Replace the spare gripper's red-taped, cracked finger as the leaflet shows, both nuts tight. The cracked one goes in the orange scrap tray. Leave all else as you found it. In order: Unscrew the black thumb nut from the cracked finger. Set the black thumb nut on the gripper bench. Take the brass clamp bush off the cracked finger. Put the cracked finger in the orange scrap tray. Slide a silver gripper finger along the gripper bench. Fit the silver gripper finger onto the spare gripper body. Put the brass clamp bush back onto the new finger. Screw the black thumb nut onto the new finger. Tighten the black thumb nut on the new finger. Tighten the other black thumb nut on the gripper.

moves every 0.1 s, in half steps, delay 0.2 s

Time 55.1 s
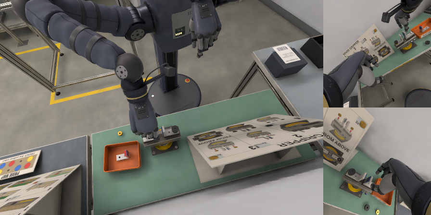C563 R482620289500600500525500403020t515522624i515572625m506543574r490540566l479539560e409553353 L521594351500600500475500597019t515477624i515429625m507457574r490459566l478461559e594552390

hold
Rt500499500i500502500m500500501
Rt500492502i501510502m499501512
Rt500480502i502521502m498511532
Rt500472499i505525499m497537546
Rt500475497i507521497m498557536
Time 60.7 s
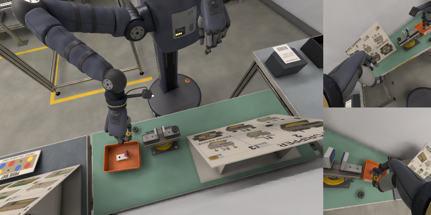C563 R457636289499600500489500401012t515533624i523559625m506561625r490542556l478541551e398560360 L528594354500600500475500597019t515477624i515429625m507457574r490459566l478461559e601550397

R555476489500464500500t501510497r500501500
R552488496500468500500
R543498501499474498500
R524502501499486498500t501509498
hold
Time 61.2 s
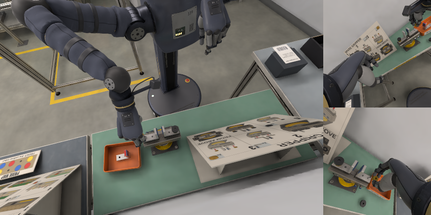C563 R470630287499600500518500402012t515533624i523559625m506561625r490543556l478542551e402558356 L528594354500600500475500597019t515477624i515429625m507457574r490459566l478461559e601550397

R500500500
hold
hold
R500508500
R500514500502498499500
R501518502
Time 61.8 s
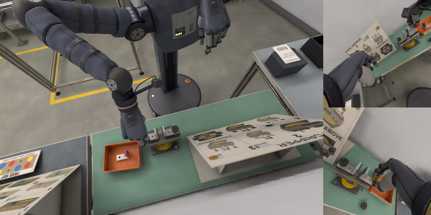C563 R473630287500600500524500403012t515533624i523559625m506561625r490543556l478542551e403558355 L528594354500600500475500597019t515477624i515429625m507457574r490459566l478461559e601550397

R500516500500500500500
R500516500
R500516500
R501518502
R500518500
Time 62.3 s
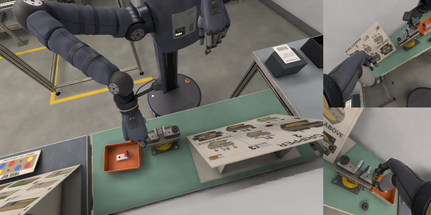C563 R473634287500600500525500403012t515533624i523559625m506561625r490543556l478542551e403559353 L528594354500600500475500597019t515477624i515429625m507457574r490459566l478461559e601550397

R500512500
R500508500
hold
hold
hold
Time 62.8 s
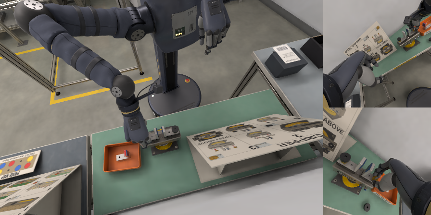C563 R473638287500600500525500403012t515533624i523559625m506561625r490543556l478542551e404561352 L528594354500600500475500597019t515477624i515429625m507457574r490459566l478461559e601550397

Rt500505499i500498500m500497499
Rt500501500i500499500m500499500
Rt500499500i500501500m500502500
Rt500497500i500503500m500503500
Rt500496500i500504500m500504500
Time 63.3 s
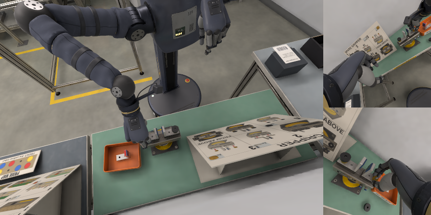C563 R473638287500600500525500403013t515532625i524560625m506562625r490543556l478542551e404561352 L528594354500600500475500597019t515477624i515429625m507457574r490459566l478461559e601550397

Rt500494500i500506500m500505500r500499502l500499501
Ri500505500r500500504l501497503
Ri500504500r500499504l501498505
Rr500497504
Rr500498504l500500502
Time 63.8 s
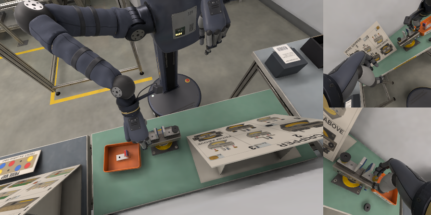C563 R473638287500600500525500403026t515526625i524566625m506568625r490542558l478540552e404561352 L528594354500600500475500597019t515477624i515429625m507457574r490459566l478461559e601550397

R500488500t500497500i500503500m500503500r500499505l500500502e502490506
R497466502i500503500r500501503
R486456509r500500502l501500502
R470462517r500500501
R449484528l500500502
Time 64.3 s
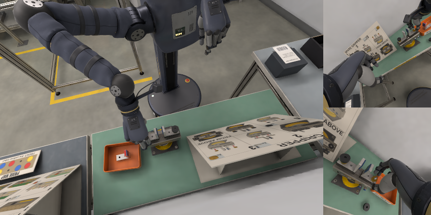C563 R473635287500600500525500403032t515523625i524570625m507570625r490540565l478539557e404559354 L528594354500600500475500597019t515477624i515429625m507457574r490459566l478461559e601550397

R434514537e438542556
R432544543l500500501e447540558
R441564545e464522551
R457578541
R475584535
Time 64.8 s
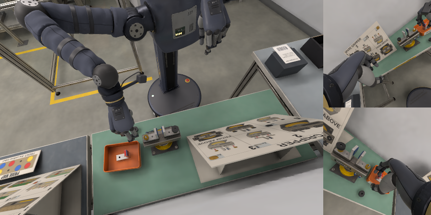C563 R460635295501600500525500403033t515523625i524571625m507571625r490540566l478539559e391567366 L527594354500600500475500597019t515477624i515429625m507457574r490459566l478461559e601550397

R494578528
R508560516
R511538510
R507516503
hold
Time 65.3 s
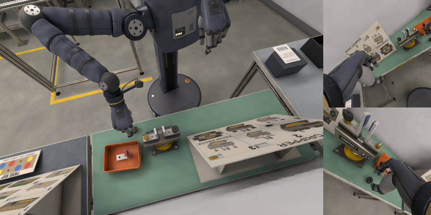C563 R454654303500600500525500403033t515523625i524571625m507571625r490540566l478539559e387573369 L528594354500600500475500597019t515477624i515429625m507457574r490459566l478461559e601550397

R500500500
hold
R498508501
R498524501
R500534500t500506500i500495500m500495500
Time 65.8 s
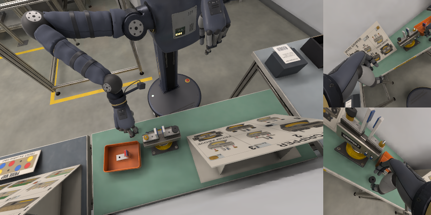C563 R455656303500600500525500403033t515523625i524571625m507571625r490540566l478539559e387575367 L528594354500600500475500597019t515477624i515429625m507457574r490459566l478461559e601550397

R500532500
R500522500t500506500i500495500m500495500
Rt500505500i500495500m500495500
Rt500504499i500498499m500498499
Rt501511497i499496499m500495498r500500498l500500498
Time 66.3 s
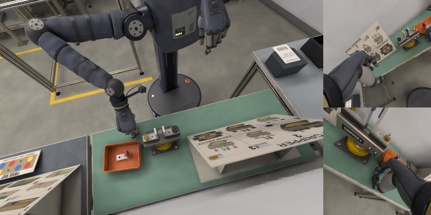C563 R455663303500600500525500403023t515528625i524566625m506566625r490540566l478539559e386580365 L528594354500600500475500597019t515477624i515429625m507457574r490459566l478461559e601550397

Rt502518493i499493497m499492496r500500497l501500497
R500494500t502518494i499492498m499491497r500500497
R500482500500498500500t500512496i499494498m500492497r500500497l501501497
R502460499500490500500t500511497r500500497
R503436498500478500500m500492497r500500497l500501498
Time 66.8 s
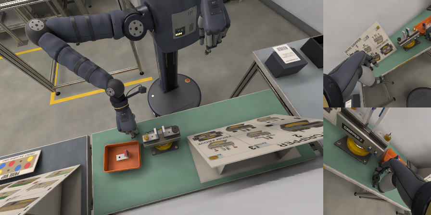C563 R455663303500600500525500403018t516532624i524563625m506565625r490540563l479539557e386580365 L528594354500600500475500597019t515477624i515429625m507457574r490459566l478461559e601550397

R507420493500468500500i499494499r500500497l500500498
R514414489500464500500t500513496l500500498
R524414478500462500500t500515495i499493498m499491497r500501497l500501498
R535420469500462500500t501517495i499492498m499490497l500501498
R545434459502462499500t501515496i499493498m500491497
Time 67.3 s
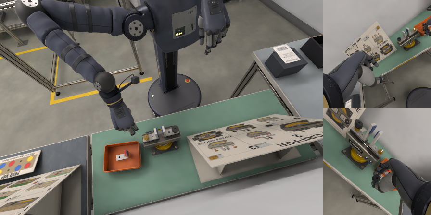C563 R456646302500600500545500410018t515531624i523563625m506565625r490540559l479540553e390564371 L528594354500600500475500597019t515477624i515429625m507457574r490459566l478461559e601550397

R554450454502460499500t501512496i499495498m500493497r500501499l500501499
R553466452502464499500
R548482456499472498500t501514496m500492497r499501499
R536492470499482498500t501516496i499494499r499501499
R519498488t501518494i499493498m500491496r500502499
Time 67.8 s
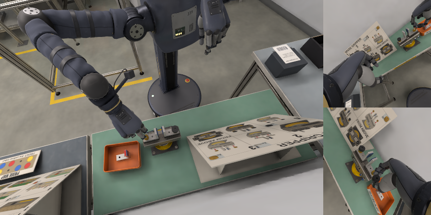C563 R468630291499600501572501431018t515531624i523563625m506565625r490541557l478542551e392571360 L528594354500600500475500597019t515477624i515429625m507457574r490459566l478461559e601550397

R503498498497498499500t500515495
Rt500512496i500495498m499492497
R500500500
R501502502
R502506503i499496499
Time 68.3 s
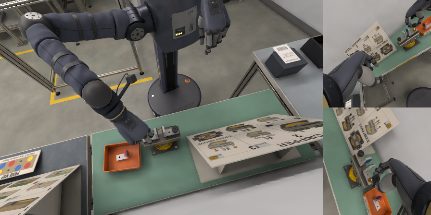C563 R473629287500600500578500437018t515531624i523563625m506565625r490543556l478542551e396570355 L528594354500600500475500597019t515477624i515429625m507457574r490459566l478461559e601550397

R500510504
R499514503
R501512502
R501512502
R500508500
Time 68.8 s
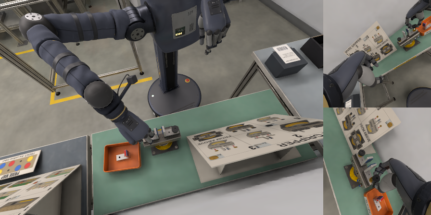C563 R473632288500600500578500437018t515531624i524563625m506565625r490543556l478542551e395571355 L528594354500600500475500597019t515477624i515429625m507457574r490459566l478461559e601550397

R500508500
R500508500502514499500t500514496i499494499m500492497e512472504
R500508500502540499500t501516495i499493498m500491496e534426512
R502506499501558502500t501519494m500490496e560392516
R503506501501564502500
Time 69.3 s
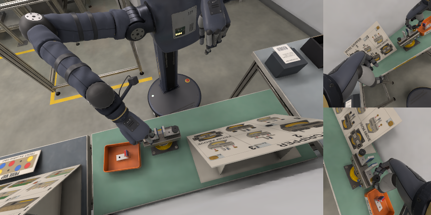C563 R473633288500600499577499437018t515531624i524563625m506564625r490543556l478542551e396569355 L528594354500600500475500597019t515477624i515429625m507457574r490459566l478461559e601550397

R503508501502566499500e568422502
R500508500502566499500e536472489
R499508498500570500500e522502474
R501508497501584502500e531508459
R502508496501598502500e542514443
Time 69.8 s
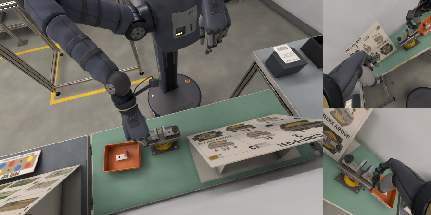C563 R474633288501600500529500404017t514531624i524562625m506564624r490543556l478542551e411548357 L528594354500600500475500597019t515477624i515429625m507457574r490459566l478461559e601550397

R501506494500602500500e554520435
R500508496500590500500t501512497i499496499m500494498e547526439
R496510498t500503500i500499500m500498500e522524464
R494510502503500501500t500499500i500501500m500501500e490518492
R494510502503462501500t500498500i500503500m500503500e457524511
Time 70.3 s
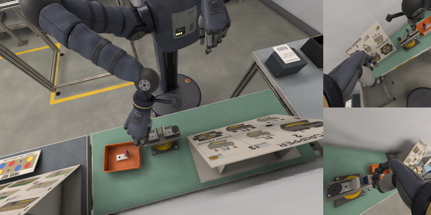C563 R474633287501600499451499413018t514530624i523562625m506564624r490543556l478542551e421552344 L528594354500600500475500597019t515477624i515429625m507457574r490459566l478461559e601550397

R496506500500442500500t500498499i500504500m500504500
R498500501500434500500t500495500i500506500m500505500r500499501l500500501
R499498498500434500500t501487500i500514501m500513501r500498504l500498504
R503500486499444498500t501485501i500515501m500513501l500499503
R504502476499456498500t501489500r500498506l501498505
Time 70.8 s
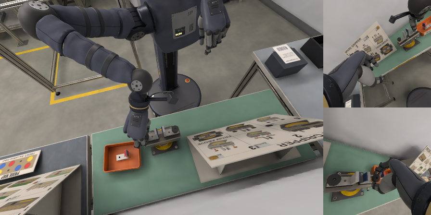C563 R473634287500600500480500402026t514526624i524566625m506569624r490543556l478542551e410560346 L528594354500600500475500597019t515477624i515429625m507457574r490459566l478461559e601550397

R505502471500460500500i500505500m500504500r500500504l500500503
R504502473500464500500r500500504l500500503
R502500485r500500502l500500502
R501498494497494499500r500500502
Rt498506500r500500502
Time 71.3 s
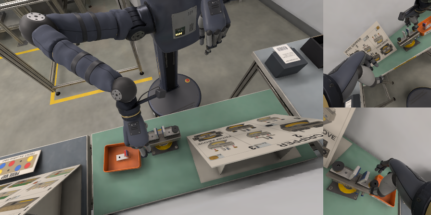C563 R474635281500600501522501403059t516508624i524582626m506582625r490541563l478540557e403567348 L528594354500600500475500597019t515477624i515429625m507457574r490459566l478461559e601550397

Rt498507500l501500501
R502500496t498508500r500499501
R511500495t497509500
R521500492t497510500l500499501
R523500483t499512500
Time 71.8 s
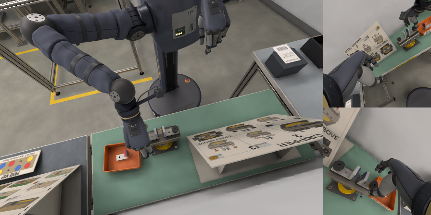C563 R475635281500600500525500403061t516506624i524582626m506582625r490540566l479540559e402568348 L528594354500600500475500597019t515477624i515429625m507457574r490459566l478461559e601550397

R518500477t501514500
R508500471t500515500
R495500470t498515499
R484502475t496509499
R476502484t496502500
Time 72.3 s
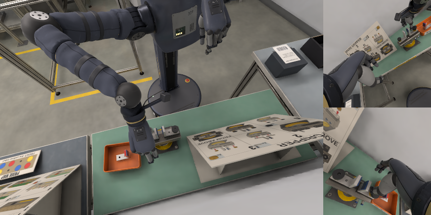C563 R479634277500600500525500403054t518512625i524582626m506582625r490540566l479539560e408564345 L528594354500600500475500597019t515477624i515429625m507457574r490459566l478461559e601550397

R475500494t500493501
R477498505t501491501
R481500515
R485502521t501492500
R492502529t501490500
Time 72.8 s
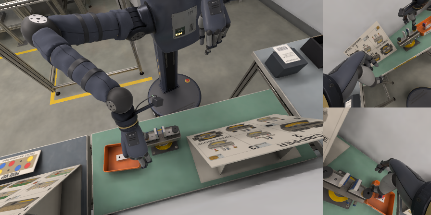C563 R474635274501600499525499403048t515519624i524582626m506582625r490540566l479539560e405567346 L528594354500600500475500597019t515477624i515429625m507457574r490459566l478461559e601550397

R503502531t502488500
R515500528t504488500
R526498522t506490500
R530498510t507495500
R529500498t507500500
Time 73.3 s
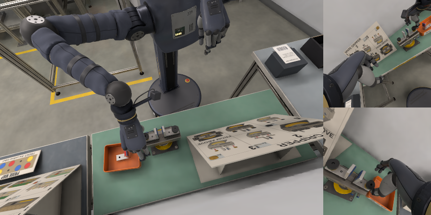C563 R473635280500600499525499403060t511507624i524582626m506582625r490540566l479539560e401569349 L527594354500600500475500597019t515477624i515429625m507457574r490459566l478461559e601550397

R525500487t505504500
R516500480t503506500
R507500477t500507500
R497500476t498507501
R488500477500500500500t496508501
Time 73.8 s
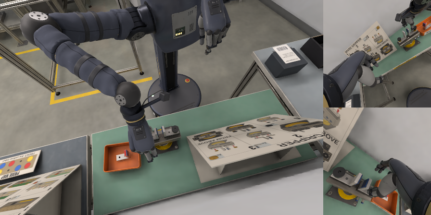C563 R479635278500600500525500403062t520505624i524582626m506582625r490540566l479539560e407565345 L528594354500600500475500597019t515477624i515429625m507457574r490459566l478461559e601550397

R479500482t494508500
R470502490t492505500
R469502503t491502500
R472502515t492498500
R482502523t494495500
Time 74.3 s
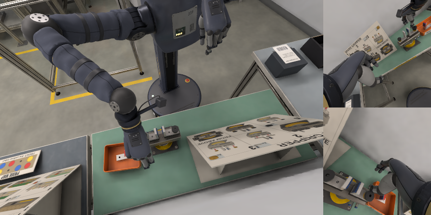C563 R475635273500600500524500403050t518517624i524582626m506582625r490540566l479539560e407566345 L528594354500600500475500597019t515477624i515429625m507457574r490459566l478461559e601550397

R492504529t497492500
R504502528t500490500
R513502525t503490500
R522502519t505491500
R528500511t508494500
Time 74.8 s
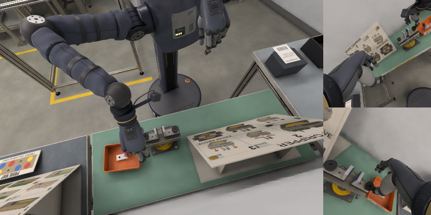C563 R472635279500600500525500403053t508514624i524582626m506582625r490540566l479539560e402568348 L528594354500600500475500597019t515477624i515429625m507457574r490459566l478461559e601550397

R530498502t510498501
R527498490t511503501
R520500480t509507501
R509500473t505509500
R497500473t501511500
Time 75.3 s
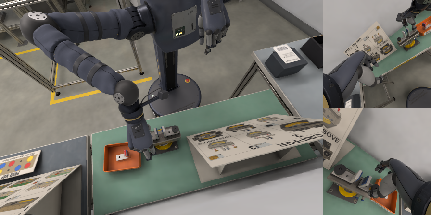C563 R478635280500600500525500403065t515502624i524582626m506582625r490540566l479539560e406565346 L528594354500600500475500597019t515477624i515429625m507457574r490459566l478461559e601550397

R486500478t498509500
R479502485t496506500
R472502494t494504500
R471502502t492501500
R474502514t492497500
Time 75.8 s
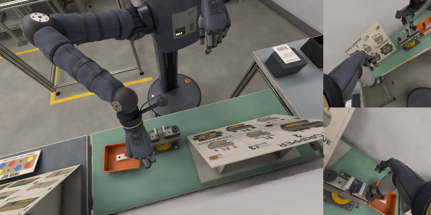C563 R477635274500600500525500403051t522516624i524582626m506582625r490540566l479539560e408565344 L528594354500600500475500597019t515477624i515429625m507457574r490459566l478461559e601550397

R482502523t493494501
R492502529t495491501
R503502531t498489501
R514502526t502489500
R518502521t504491500
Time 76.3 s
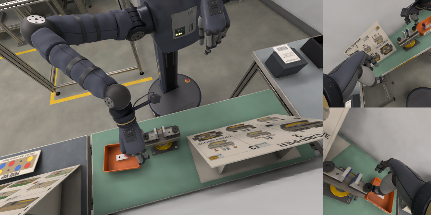C563 R472635277500600500525499403050t510517624i524582626m506582625r490540566l479539560e402568348 L527594354500600500475500597019t515477624i515429625m507457574r490459566l478461559e601550397

Rt507494500
Rt509498500
Rt508501500
Rt507503501
Rt506505501
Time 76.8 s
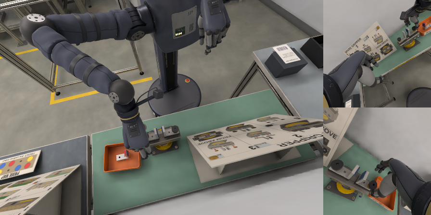C563 R474635281500600500525500403062t511505624i524582626m506582625r490540566l479539560e402568348 L528594354500600500475500597019t515477624i515429625m507457574r490459566l478461559e601550397

Rt505506501
Rt505507500
R504500500t504508500
Rt503509500
Rt502509500
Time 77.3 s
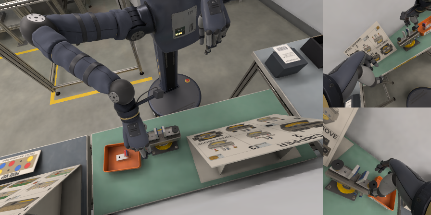C563 R474635281500600500525500403061t516506624i524582626m506582625r490540566l479539560e402568348 L528594354500600500475500597019t515477624i515429625m507457574r490459566l478461559e601550397

R506498498t502510500
R517500496t501511500
R525500491t501512500
R524500482t501513499
R516500476t500513499
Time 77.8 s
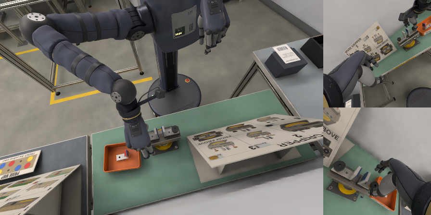C563 R476635281500600500525500403060t517507624i524582626m506582625r490540566l479539560e404567347 L527594354500600500475500597019t515477624i515429625m507457574r490459566l478461559e601550397

R503500472t498511499
R493500474t497506500
R485500481t497498500
R481500488t498493501
R476498496t499492501
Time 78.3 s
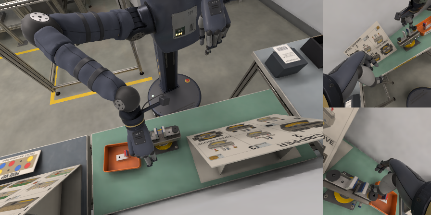C563 R478635275500600500525500403047t517520624i524582626m506582625r490540566l479539560e409564344 L528594354500600500475500597019t515477624i515429625m507457574r490459566l478461559e601550397

R475500506t499492501
R477502517t497492500
R483504525t497490500
R494504532t498488500
R508502531t501487500
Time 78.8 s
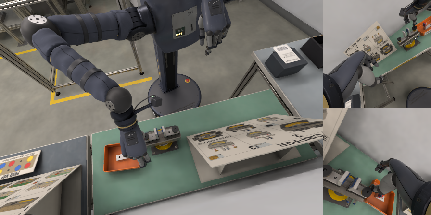C563 R472635275500600500525499403048t514519624i524582626m506582625r490540566l479539560e404567347 L528594353500600500475500597019t515477624i515429625m507457574r490459566l478461559e601550397

R516500525t503490500
R519500519t505494500
Rt506498500
Rt505502500
Rt501506500
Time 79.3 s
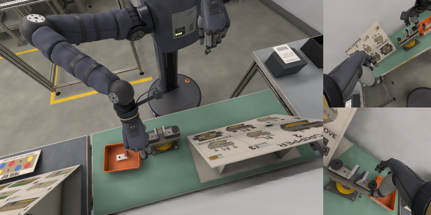C563 R474636281500600500525500403063t514504624i524582626m506582625r490540566l479539560e402568348 L528594354500600500475500597019t515477624i515429625m507457574r490459566l478461559e601550397

Rt500507500
R506498498t500508500
R517498496t500508500
R523498492t500509500
R524498482t501511500
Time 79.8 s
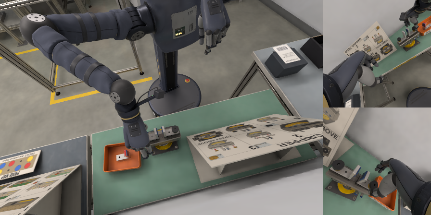C563 R475636281500600500525500403061t514506624i524582626m506582625r490540566l479539560e403567348 L528594354500600500475500597019t515477624i515429625m507457574r490459566l478461559e601550397

R517498475t501512500
R505500471t500513500
R493500471t498512500
R483502477t496508500
R477502486t495503500
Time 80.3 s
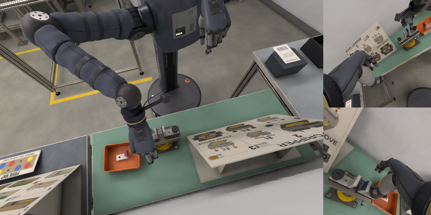C563 R479635276500600500525500403053t519514624i524582626m506582625r490540566l479539560e408564344 L528594354500600500475500597019t515477624i515429625m507457574r490459566l478461559e601550397

R475500494t498495500
R477498505t499492500
R479500516t500493500
R486502523t501492500
R495502529t501489500
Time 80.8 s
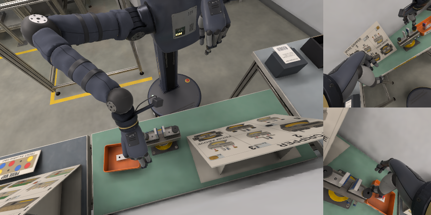C563 R473635274501600499525499403048t514519624i524582626m506582625r490540566l479539560e405567346 L528594354500600500475500597019t515477624i515429625m507457574r490459566l478461559e601550397

R500502533t503488500
R499500536t504488500
R501498535500492500500t504504501i500492500m500492500
R506498527500478500500t501504501i500499500m500499500e477528512
R508500521501466502500t500511499i500497499m500497499r500500499l500500499e478530510
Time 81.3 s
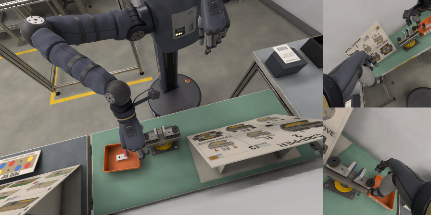C563 R472636281501600500525499403059t515508624i524582626m506582625r490540566l479539560e400570350 L528594354500600500475500597019t515477624i515429625m507457574r490459566l478461559e601550397

R507498522501460502500t500505500i500494500m500495500r499500500
R505498518500452500500t500511500i500488500m500488500
R502498511502438499500t500510500i500488500m500489500
R499500503500432500500t500511500i500494500m500489500l501500501
R499500498499454498500t500506500i500495500m500498500
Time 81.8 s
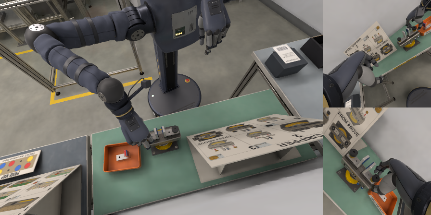C563 R473635287500600500558500419033t515522625i524569626m506570625r490540566l478539559e394578353 L528594354500600500475500597019t515477624i515429625m507457574r490459566l478461559e601550397

R500500500499482498500i500496500m500501500
R499500503500496500500i500499499m500498499
R499500503500504500500t500508497i499496498m500494498r500500498l500500498
R501500502501532502500t501510497i499495498m500492498r501500497
R501500502501562502500t501508498i499496499m500493498l501500497
